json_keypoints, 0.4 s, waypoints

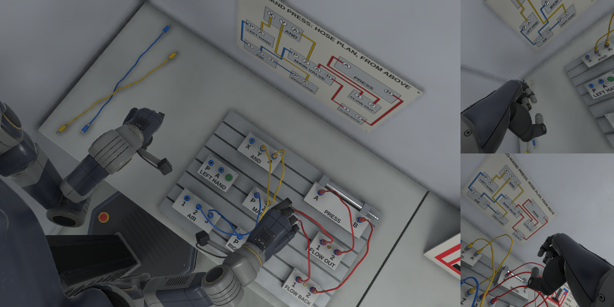R 454 -263 292, 51 -5 -86, 84 26 49, 13, tips 17 27 106, 17 67 107, 6 43 74, -10 40 66, -21 39 59. L 318 91 266, -15 5 -99, -88 -46 11, 13, tips 17 -27 106, 18 -67 107, 6 -43 74, -10 -40 66, -22 -39 59. Base. Camera 329 -223 1237, 12 16 -98, 79 -61 0
{"right": {"points": [392.0, -257.2, 394.7, 439.5, -267.1, 283.7, 467.5, -258.5, 299.9], "thumb": [17.5, 26.5, 106.1], "index": [17.3, 66.7, 107.4], "middle": [6.5, 43.3, 73.9], "ring": [-9.9, 40.2, 65.7], "little": [-21.3, 39.0, 59.3]}, "left": {"points": [336.6, 84.2, 384.0, 303.7, 83.2, 267.4, 333.0, 98.3, 263.7], "thumb": [16.8, -26.9, 106.3], "index": [17.5, -67.0, 107.4], "middle": [5.8, -43.2, 73.7], "ring": [-10.0, -40.1, 66.0], "little": [-21.6, -39.3, 59.0]}, "base": [0.0, 0.0, 0.000]}

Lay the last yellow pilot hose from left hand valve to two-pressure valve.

{"right": {"points": [406.8, -241.4, 402.2, 458.0, -260.9, 294.1, 484.6, -247.6, 309.6], "thumb": [17.0, 26.5, 106.4], "index": [16.9, 67.1, 107.9], "middle": [6.5, 43.4, 74.1], "ring": [-10.0, 40.5, 65.6], "little": [-21.1, 39.0, 59.4]}, "left": {"points": [327.1, 99.6, 393.2, 290.1, 109.5, 278.2, 318.3, 127.5, 275.6], "index": [17.4, -67.0, 107.3], "middle": [5.8, -43.3, 73.9], "ring": [-10.2, -40.5, 65.7], "little": [-21.4, -39.4, 58.7]}, "base": [-0.1, 0.0, 0.000]}
